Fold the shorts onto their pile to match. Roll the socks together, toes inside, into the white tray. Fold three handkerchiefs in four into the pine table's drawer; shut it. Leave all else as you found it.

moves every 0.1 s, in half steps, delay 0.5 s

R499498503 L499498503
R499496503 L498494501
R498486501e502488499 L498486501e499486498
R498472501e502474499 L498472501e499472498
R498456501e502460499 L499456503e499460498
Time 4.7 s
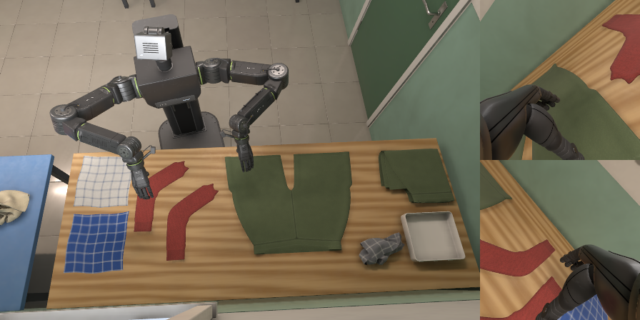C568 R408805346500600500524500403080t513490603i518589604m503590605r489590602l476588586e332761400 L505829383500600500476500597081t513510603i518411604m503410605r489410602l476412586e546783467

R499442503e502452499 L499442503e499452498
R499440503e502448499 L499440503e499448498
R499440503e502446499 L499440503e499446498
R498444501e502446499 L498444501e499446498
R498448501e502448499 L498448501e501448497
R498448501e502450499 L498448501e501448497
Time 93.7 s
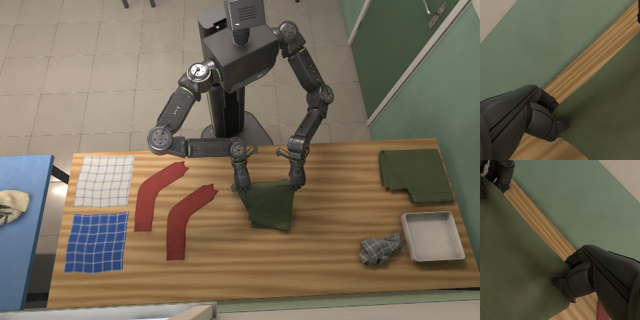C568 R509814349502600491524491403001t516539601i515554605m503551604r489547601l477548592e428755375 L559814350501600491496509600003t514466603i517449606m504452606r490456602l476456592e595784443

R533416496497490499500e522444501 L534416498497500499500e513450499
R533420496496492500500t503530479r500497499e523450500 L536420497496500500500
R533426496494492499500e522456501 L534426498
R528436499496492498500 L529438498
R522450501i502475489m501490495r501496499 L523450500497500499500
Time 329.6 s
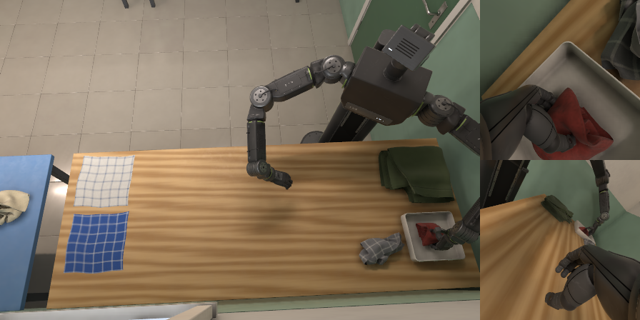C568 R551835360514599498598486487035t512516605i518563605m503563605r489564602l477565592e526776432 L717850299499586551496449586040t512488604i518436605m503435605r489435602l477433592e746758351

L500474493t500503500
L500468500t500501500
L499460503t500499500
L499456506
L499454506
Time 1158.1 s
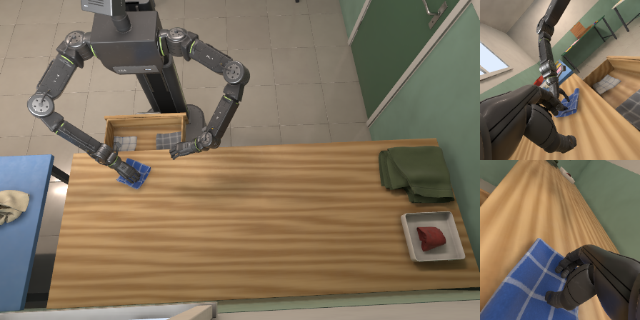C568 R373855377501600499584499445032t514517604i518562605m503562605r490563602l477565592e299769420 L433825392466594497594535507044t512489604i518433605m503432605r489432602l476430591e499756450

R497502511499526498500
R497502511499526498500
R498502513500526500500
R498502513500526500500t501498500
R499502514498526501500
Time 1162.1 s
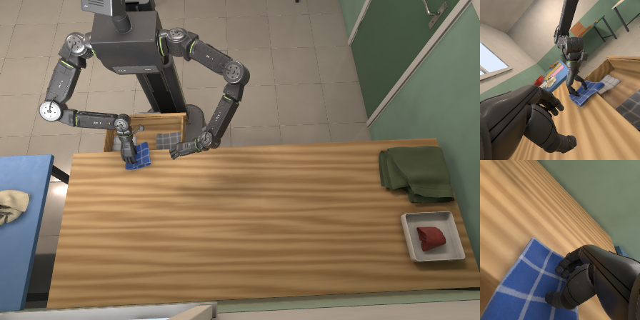C568 R371855400500600498504498400033t513517605i518562605m503562605r490563602l477565592e296794431 L433825392466594497594534507044t512489604i518433605m503432605r489432602l476430591e499756450

R495498503500520500500t502496501i500501500m500502500r500501500l500501500e551430457
R495490503500510496500
R495480503500500493500t502495501i500502500m500503500
R495468503499494491500t501498500m500501500r500501500l500501500e484472501
R496464505498486492500i500502500m500502500r500502500l500502500
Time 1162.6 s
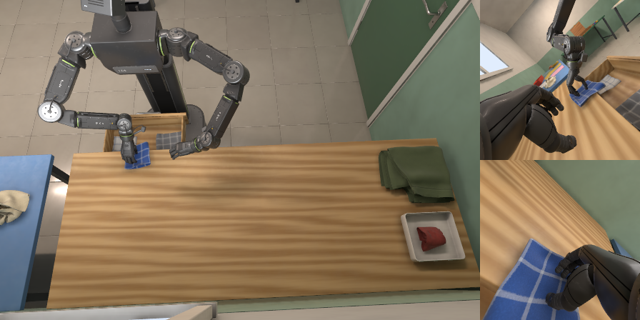C568 R371855400500600498493498400034t511516604i518562605m503562605r490563602l477565592e301785424 L433825392466594497594534507044t512489604i518433605m503432605r489432602l476430591e499756450

R498466508496478493500t499502499i500502500
R498472515494472494500t499500500i500503500m500502500r500503500l500503500
R498474520492470495500
R495478526492470495500t500498500i500503500m500503500r500503500l500503500
R497480530492472495500e471482511
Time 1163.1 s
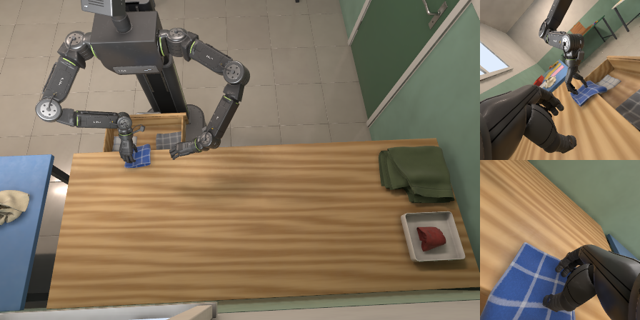C568 R371851400505600497491498400040t513511605i518564605m503565605r489564602l476566592e304773419 L433825392466594497594534507044t512489604i518433605m503432605r489432602l476430591e499756450

R498484534492474495500t500497500i500503500m500503500r500503500l500503500
R497488537492474495500t500498500
R497494542491478496500t500497500i500503500m500503500r500503500l501503500
R496500547482482497500
R499508555476486499500t500496500i500503500m500503500r500503500e487552517
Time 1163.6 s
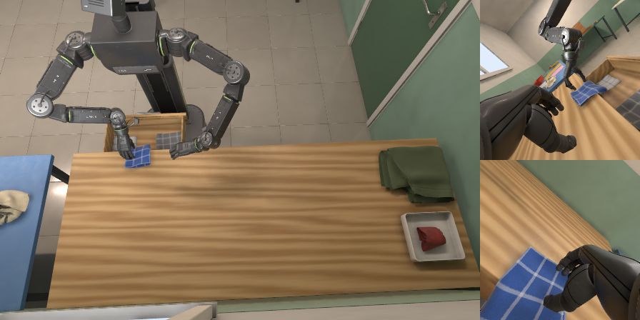C568 R370846403509599494509493401044t512511605i518568605m503567605r489568602l476570592e298769420 L433825392466594497594535507044t512489604i518433605m503432605r489432602l476430591e499756450

R499512564473488498500t500497500l500501500e476588538
R505516570473488498500t500496500i500503500m500503500r500503500l500503499e453636580
R502518567471490499500e444652615
R495520557469492500500t500497500i500503500m500504500r500504500l500503499e453628614
R492522545469492500500e471590593
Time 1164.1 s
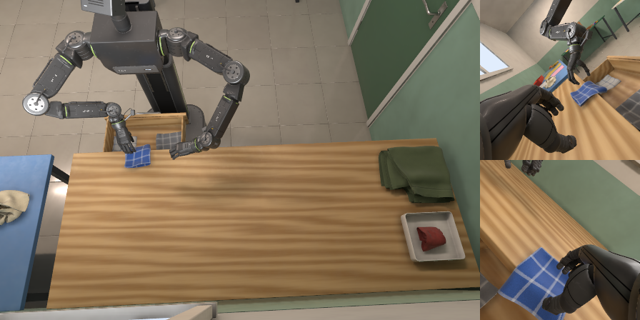C568 R370845412513598485526482405051t512507605i518571605m503572605r489572602l477574592e293771424 L433825392466594497594534507044t512489604i518433605m503432605r489432602l476430591e499756450

R497524530470496497500t500498500i500502500l500502499e486564569
R501526513472504496500e498558558
R503526498472512493500t500498500i500502500m500501500r500501500e509558556
R502528487474516492500t500499500e513558555
R503530482474518492500t500499500r500501500l499503499e517554551
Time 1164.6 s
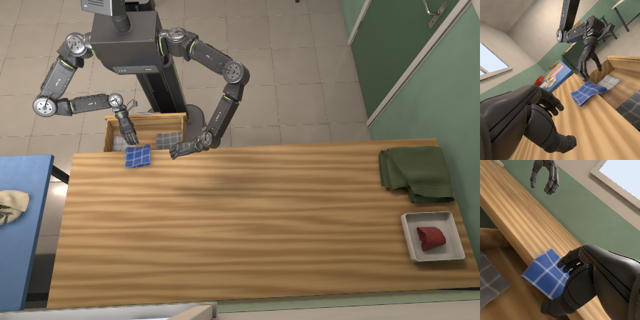C568 R371848424515594469533466412059t512503605i518575605m503575605r489576602l477577591e286794438 L433825392466594497594534507044t512489604i518433605m503432605r489432602l476430591e499756450

R502530477476516491500e520548544
R504526479479514492500t500499500i500501500m500501500r500501500l499504499e522540536
R502522480482512494500e521532530
R502514487486510497500e517524520
R500508493
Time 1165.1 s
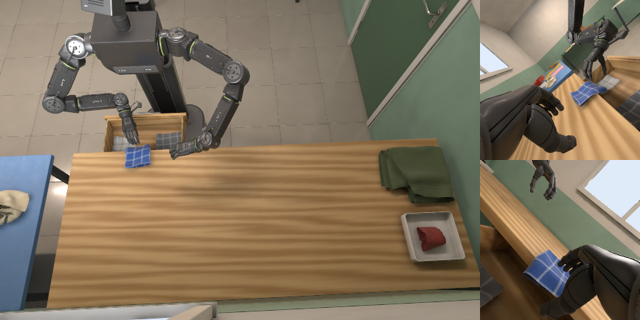C568 R371853424516585450527448419064t512501605i518578605m503577605r489578602l478576591e285807452 L433825392466594497594534507044t512489604i518433605m503432605r489432602l476430591e499756450

hold
hold
hold
R497506495496502498500t500499500m500501500r500501500
R494510487493504497500i500501500l500501500e505508511
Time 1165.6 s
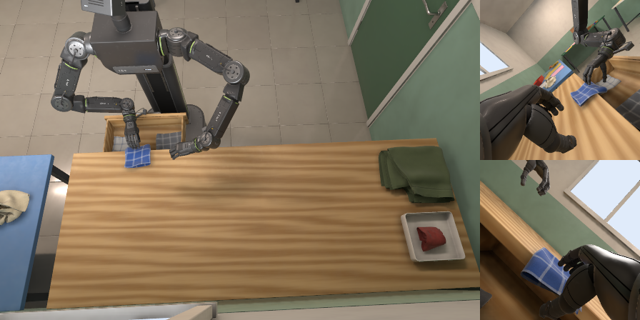C568 R372858419514577438517436425065t512500605i518578605m503578605r489579602l477580590e289815459 L433825392466594497594534507044t512489604i518433605m503432605r489432602l476430591e499756450

R495516480489506497500e508516521
R493518474487506498500m501501500r500501500e511520526
R495514473487506498500e512518523
R497508472490506499500e513514518
R497502469493506500500e512512516
R499500468494506499500e511514514
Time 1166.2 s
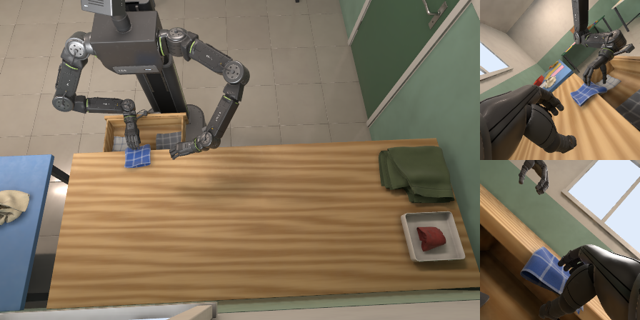C568 R372859418514575436515434426066t512499605i518579605m503579605r489579602l476580590e290816460 L433825392466594497594534507044t512489604i518433605m503432605r489432602l476430591e499756450

R498498471e510512513
R499496475496504498500e510512513
R499494484494504499500e508508514
R499492494493502500500e507508515
R498488501493502500500e503508517
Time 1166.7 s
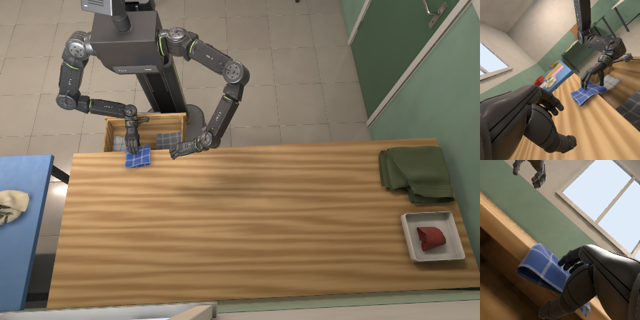C568 R371861412511570430512429431067t512499605i518579605m504580605r489580602l477580590e292820465 L433825392466594497594534507044t512489604i518433605m503432605r489432602l476430591e499756450

R498486504493500500500r500499500l500499500e502506518
R499486506492500498500t501505500i499498500m500499500r500494500l500496502e500506519
R499486506492500498500t500501500i500499500r500499500l500501500e500506519
R498488508492500498500t500504500i500498500r500495500l500498501e501506521
R498488508493500500500t500499500m500498500r500501500l500502499e501506521
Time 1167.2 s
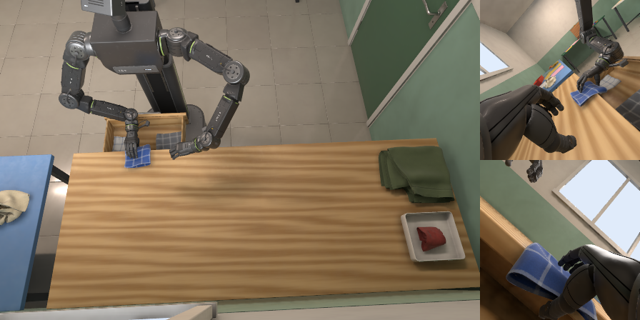C568 R371860406510567427509426433068t512499605i518579605m504580605r489580602l477580590e294822468 L433825392466594497594534507044t512489604i518433605m503432605r489432602l476430591e499756450

R498488513493500500500e501506521
R498488513493500500500t500500499i500499500l500502499e501506521
R498490513494500499500t500505500i500498500r500496500l500498501e502506522
R497488511494500499500t500501500m500498500r500499500l500501500e502504522
R497488511e502504522
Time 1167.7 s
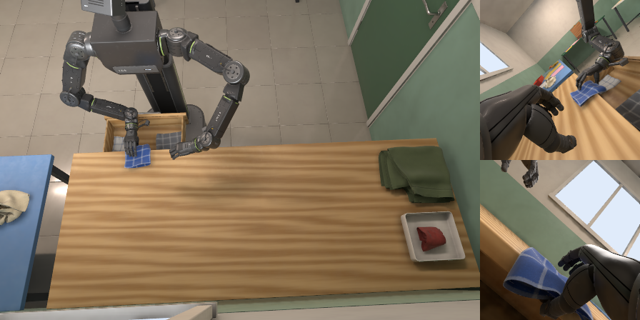C568 R371857407510563423508423437063t512502605i518578605m504579605r489576602l477577591e294823473 L433825392466594497594534507044t512489604i518433605m503432605r489432602l476430591e499756450

R499486510496500500500t500499500i500499500r500501500e501504521
R500486507
R499488506497500499500t500501500i500499500m500499500r500499500l500499500
R499488503t500505500i500498500m500498500r500494500l500495501
R498490501t500501500i500499500m500499500r500499500l500499500
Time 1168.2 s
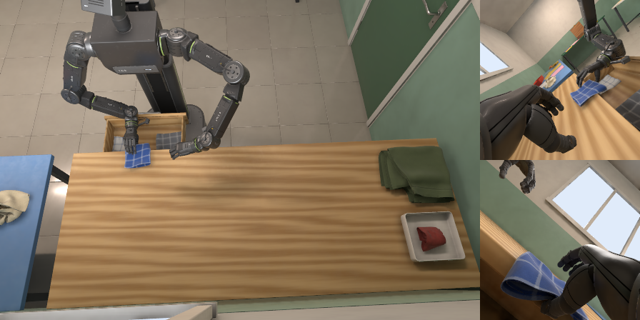C568 R370855409511560421508420441059t513504605i518576605m504576605r489575602l477575592e294824478 L433825392466594497594534507044t512489604i518433605m503432605r489432602l476430591e499756450

Rl499503499
R498496501l499505499
hold
hold
hold
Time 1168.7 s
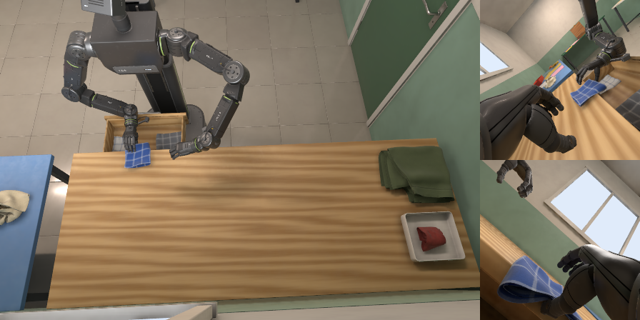C568 R370853410511559420508419442058t513504605i518574605m504575605r489574602l478574592e294825479 L433825392466594497594534507044t512489604i518433605m503432605r489432602l476430591e499756450

R499498498503500501500t500502500i500499500m500499500r500495500l500496500
R498498497507500500500t500507500i500497500m500498500r500494500l500495500
R499496494510500501500t500504500i500496500m500496500r500497500l500498500
R500496496510500501500t500504500i500497500m500498500r500497500l500497500
R500496496510500501500t500501500m500498500l500499500
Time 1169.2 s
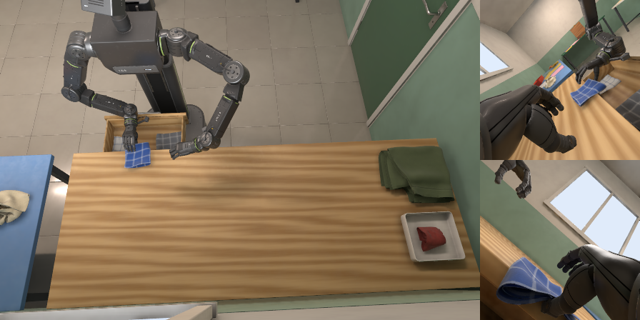C568 R370852410511559420508419442057t512504605i518574605m504574605r489574602l477576591e293824479 L433825392466594497594534507044t512489604i518433605m503432605r489432602l476430591e499756450

R499498498510500501500t500504500i500495500m499495500r500496500l500496500
R497498499510500501500t500504500
R498500501510500501500t500504500i500495500m500495500r500495500l500495500
R499500503508500502500t500504500i500496500m500495500
R499502503508500502500t500502500i500498500m500499500r500495500l500495500
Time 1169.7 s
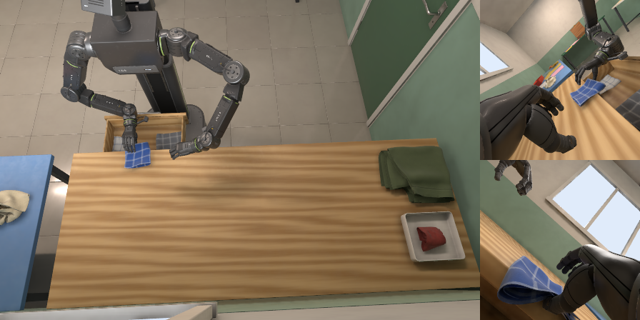C568 R370852409510564423508423437049t513509605i518570605m504571605r489569603l477570592e293824479 L433825392466594497594534507044t512489604i518433605m503432605r489432602l476430591e499756450

R499502503507500500500t500507499i500496499m500498499r500496500l500496500
Rt500503500i500495500m500496500r500495500l500496500
R498502504504500500500t500504500i500495500m500495500l500497500
R498504504t500503500i500496500r500496500l500496500
R499504506503500501500t500504500i500495500m500495500
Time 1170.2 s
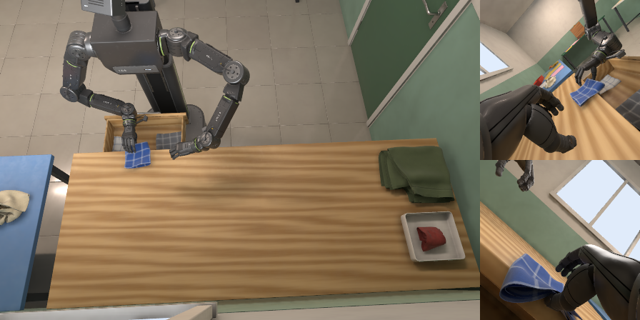C568 R370852409509568428509427432038t513514605i518564605m503565605r489563603l477565592e292824479 L433825392466594497594534507044t512489604i518433605m503432605r489432602l476430591e499756450

R499504506503500501500t500504500i500495500m500495500r500495500l500495500
R499504506t500504500i500496500m500495500
R497504507t500504500i500495500m500495500r500495500l500495500
R498504508503500501500t500504500i500496500m500495500
R498504508t500504500i500495500m500495500r500496500l500495500
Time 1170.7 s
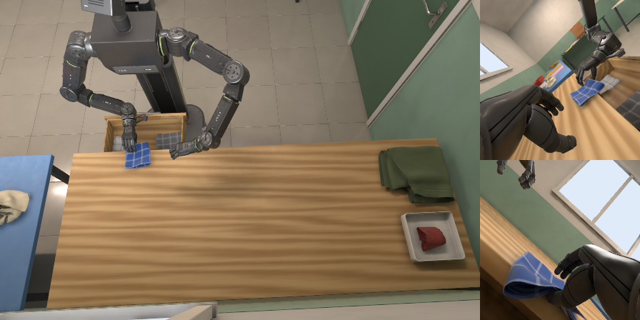C568 R370853410509571430509430429026t513520604i518557605m503559605r489557603l477559592e292824479 L433825392466594497594534507044t512489604i518433605m503432605r489432602l476430591e499756450

R500504507t500504500i500496500m500495500
R499504506t500504500i500495500m500495500r500495500l500495500
Rt500505500i500495500m500495500r500494500l500495500
R498502504t500505500i500495500m500495500r500494499l500495500
Rt500505500i500494500m500495500r500494499l500495500
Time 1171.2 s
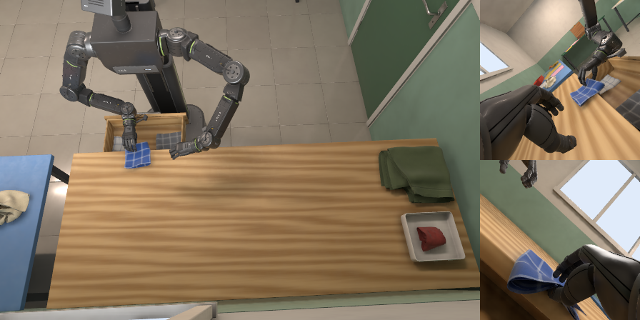C568 R370854411509572432510431428014t513525604i518551605m503552605r489551603l477553592e292824479 L433825392466594497594534507044t512489604i518433605m503432605r489432602l476430591e499756450

R499500503t500505500i500494499m500495500r500494500l500494500
Rt500506499i500494498m500494499l500495500
Rt500505499i500497499m500497499
Rt500511497i499494498m501496498
Rt501517494i498491496m501495497
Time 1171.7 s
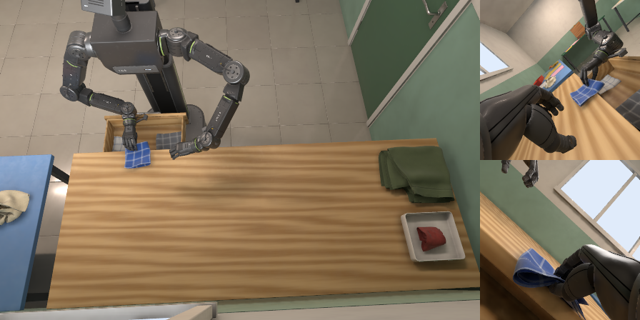C568 R370855411509573432510431428002t513531605i518545606m503545606r489543602l476545592e292824480 L433825392466594497594534507044t512489604i518433605m503432605r489432602l476430591e499756450

Rt501520493i498489496m501494497
Ri499489496
Rt502519493
hold
Rt502520493i499489496
hold
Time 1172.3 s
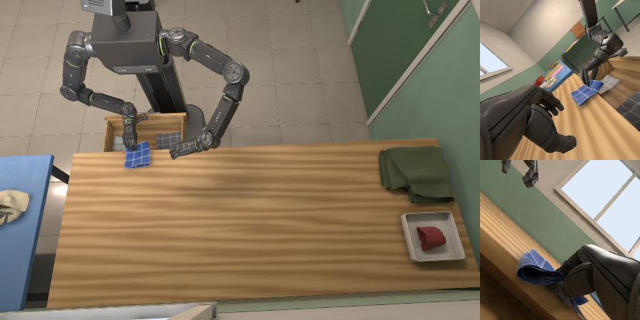C568 R370855411509573432510431428000t513531605i517544606m504543606r489540603l476540592e292824480 L433825392466594497594534507044t512489604i518433605m503432605r489432602l476430591e499756450

hold
Rm500493496
Rt501521492i497489495r501498499
hold
Rm501493497
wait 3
R499500506502500499500
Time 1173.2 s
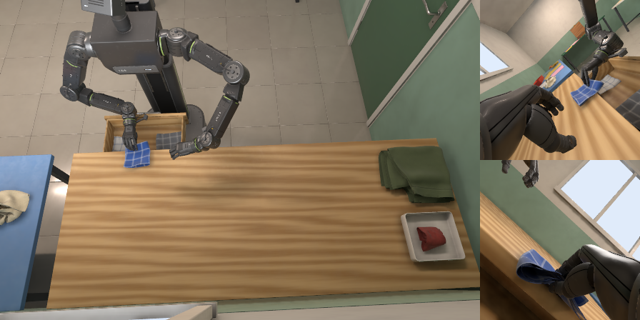C568 R370855411509573432510431428000t513531606i517544606m503543606r489540603l476540592e292824480 L433825392466594497594534507044t512489604i518433605m503432605r489432602l476430591e499756450

R497502518506500501500
R498510534513500502500
R498528550523502502500
R498548558530504503500
R497564556538504505500e512508539
R497576551543504504500
R499580548544504503500
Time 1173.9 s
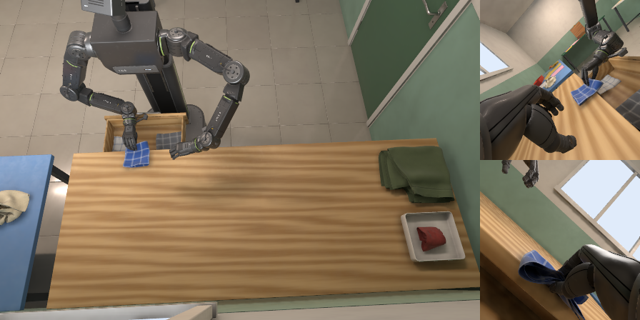C568 R370855412509573433510432427000t512531605i515544606m504543607r489540603l476540592e292824480 L433825392466594497594534507044t512489604i518433605m503432605r489432602l476430591e499756450

R498578546544506503500
R498570543543506504500
R498560543540504504500
R497544542534504502500
R498532539529504501500
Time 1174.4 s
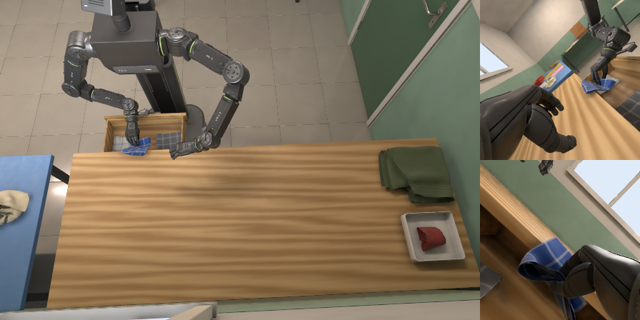C568 R369867424505588453509453412000t512531605i515544606m504543607r490539603l476540592e293825488 L433825392466594497594534507044t512489604i518433605m503432605r489432602l476430591e499756450

R498518527520502502500
R499508514510502501500
hold
hold
hold
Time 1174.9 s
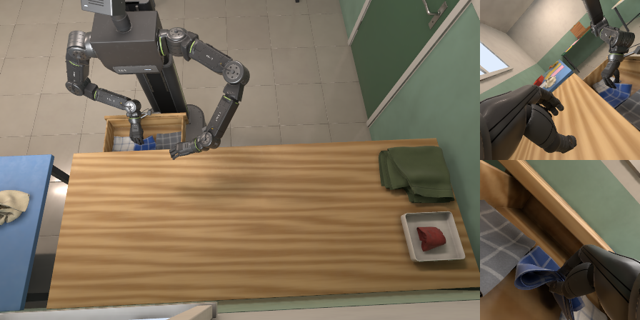C568 R369880433502597478507478403000t512531605i515544606m504543607r490539602l476540592e296826490 L433825392466594497594534507044t512489604i518433605m503432605r489432602l476430591e499756449

hold
Rt502518493i501489496m500494496r500501500
Rt501512496i502493497m500497497r500503500l500503500
Rt500500498i502503499m499505498r500509500l500509500
R498498501t500502499i501501499m500502499r500507500l500505500
Rt500496499i500507499m500507499r500507499l500508500
Rt500497500i500505500m500504500r500504500
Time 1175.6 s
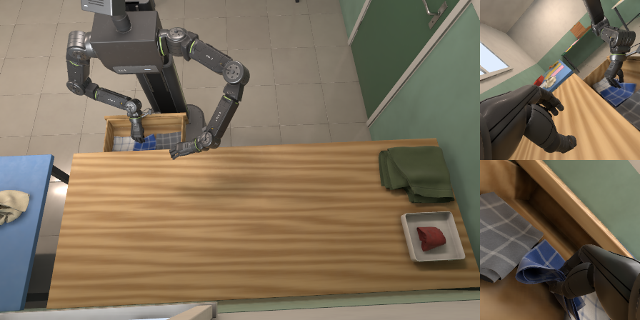C568 R369883437501599486506486401000t512531605i515544606m504543607r490539602l476540592e296827491 L433825392466594497594534507044t512489604i518433605m503432605r489432602l476430591e499756449

Rt500491500i500509500m500508500r500508500l500509500
R499498503497500499500t500497500i500503500m500502500r500504500l500505500
Rt500493500i500506500m500506500r500508500l500507500
R499498503t500498500i500502500m500502500r500503500l501504500
Rt500494500i500506500m500507500r500507500l501507500
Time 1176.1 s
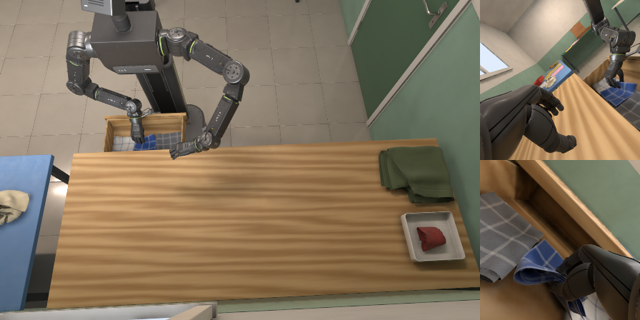C568 R369882437501599486506486401003t513531604i518547605m503547605r490547602l476547592e296827491 L433825392466594497594534507044t512489604i518433605m503432605r489432602l476430591e499756449

R499498503t500498500i500502500m500503500r500503500l500503500
Rt500494500i500506500m500506500r500506500l500506500
Rt500498500i500502500m500502500r500502500l500502500
R498498501t500494500i500506500m500506500r500506500l500506500
Rm500504500
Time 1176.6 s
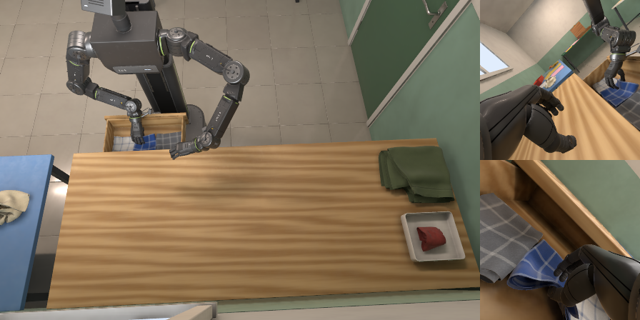C568 R369882437501599485506485401019t513523604i518556605m503555605r490555602l477557592e296827491 L433825392466594497594534507044t512489604i518433605m503432605r489432602l476430591e499756449

R498498501
Rt500498500i500501500
hold
Rt500497500i500502500m500502500r500502500l500502500
R499498503m500503500
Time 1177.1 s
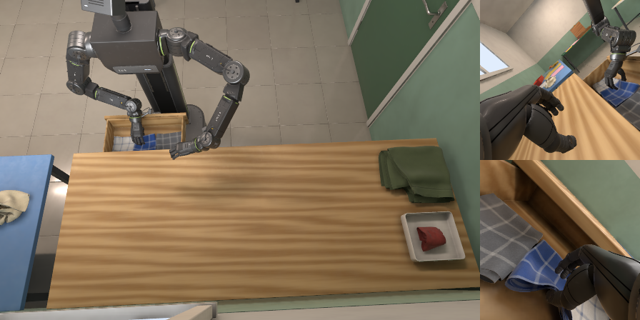C568 R369882437501599485506485401030t513518604i518561605m503561605r490561602l477563592e296827491 L433825392466594497594534507044t512489604i518433605m503432605r489432602l476430591e499756449

Ri500502500r500502500l500502500
Rt500496500i500504500m500504500r500504500l500504500
R498498501t500497500i500503500m500502500r500503500l500503500
Rt500495500i500505500m500504500r500505500l501503500
R498496501502500499500t500498500i500502500m500502500r500502500l500501500
Rt500495500i500505500m500505500r500505500l500505499
R499496503503500501500t500498500i500502500m500502500r500502500l500502500
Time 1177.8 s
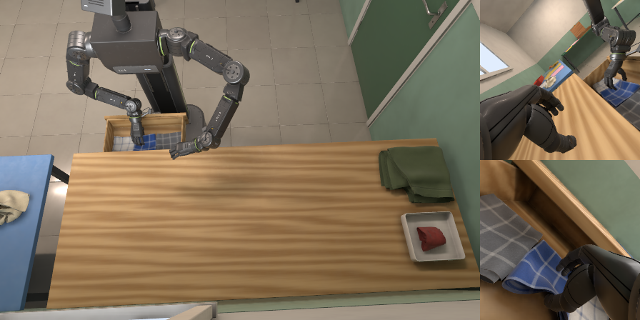C568 R369882437501599485506485401041t512512604i518566605m503567605r490567602l477568592e296826491 L433825392466594497594534507044t512489604i518433605m503432605r489432602l476430591e499756449

Rt500494500i500506500m500506500r500506500l500504499
Rt500498500i500502500m500502500r500502500l500501500
R500498500t500494500i500506500m500506500r500506500l500505498
R500496500t500498500i500501500m500502500r500502500l500503499
R498496501502500499500t500493500i500506500m500506500r500506500l500506497
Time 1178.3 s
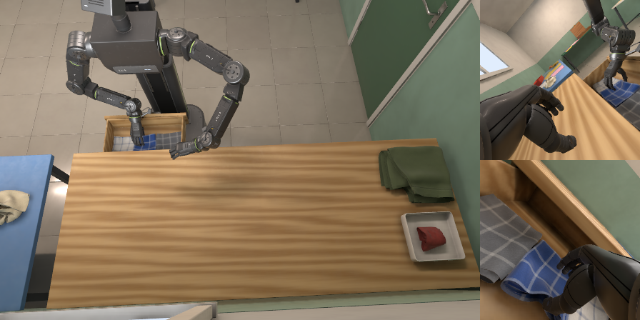C568 R369881437501599485506485401051t512508604i518571605m503571605r489572602l477573592e296826491 L433825392466594497594534507044t512489604i518433605m503432605r489432602l476430591e499756449

R498494501t500498500i500502500m500502500r500502500l500502499
R498492501502498499500t501495500i500505500m500505500r500505500l500505498
R500486500500496500500
R501470497500492500500e494498509
R499452494498488501500t500499500e492496514
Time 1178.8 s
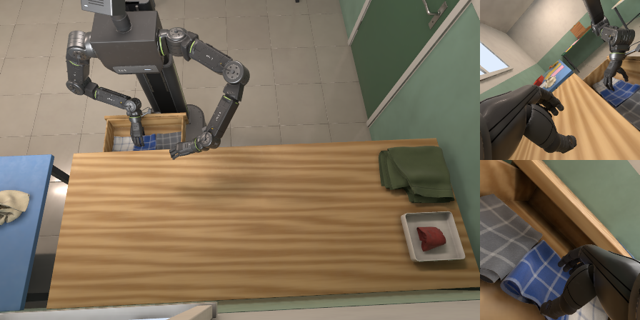C568 R369881437501599486506486401063t512502604i518578605m503577605r489578602l477578591e296826491 L433825392466594497594534507044t512489604i518433605m503432605r489432602l476430591e499756449

R499438491498486501500e491496515
R497430488497486499500e493496516
R498434489497488499500e496496512
R499446491e500498512
R499466494498494501500e502500508
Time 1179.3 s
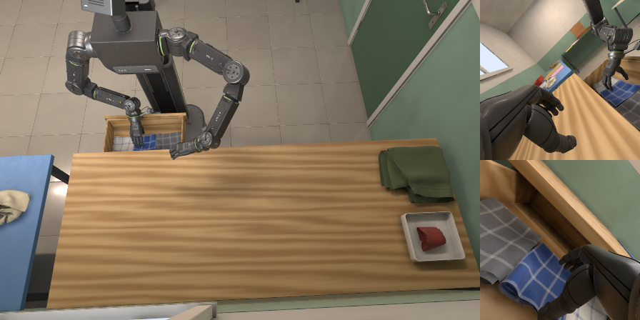C568 R369878437501599487508487401074t513496604i518583605m503583605r489583602l477583588e295826491 L433825392466594497594534507044t512489604i518433605m503432605r489432602l476430591e499756449

Re503500505
hold
hold
hold
R487490498494500499500
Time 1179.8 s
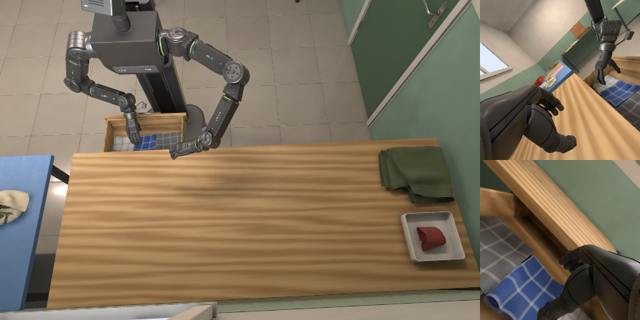C568 R369865434502599486517486402075t513496604i518583605m503583605r489584602l477583588e294825494 L433825392466594497594534507044t512489604i518433605m503432605r489432602l476430591e499756449

R474480495489498497500
R458470493483496496500
R450466491478494495500
R443468488476498496500
R442472486476500496500
R440476483476502496500
